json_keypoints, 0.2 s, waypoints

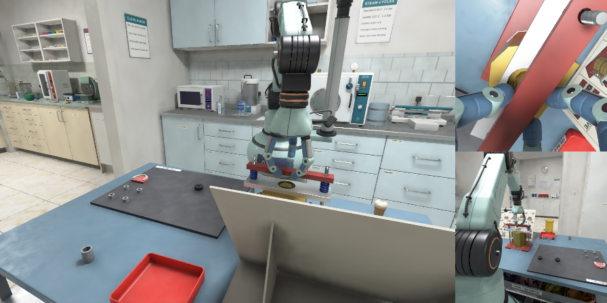R 562 145 1044, 0 0 -100, 100 1 0, 29, tips 0 -26 147, 18 12 146, -18 12 146. Base. Camera 1071 222 1262, -86 -39 -32, -41 91 0
{"arm": {"points": [561.6, 144.8, 1164.3, 537.1, 144.7, 1044.3, 586.5, 145.4, 1044.4], "thumb": [0.0, -25.6, 147.0], "index": [17.6, 11.9, 145.6], "middle": [-17.7, 11.7, 145.5]}, "base": [0.0, 0.0, 0.000]}

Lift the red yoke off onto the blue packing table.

{"arm": {"points": [561.8, 144.8, 1204.3, 544.0, 144.8, 1084.3, 579.5, 145.4, 1084.3], "thumb": [0.0, -16.0, 143.9], "index": [14.6, 4.9, 143.6], "middle": [-14.7, 4.7, 143.5]}, "base": [-0.1, 0.1, 0.000]}
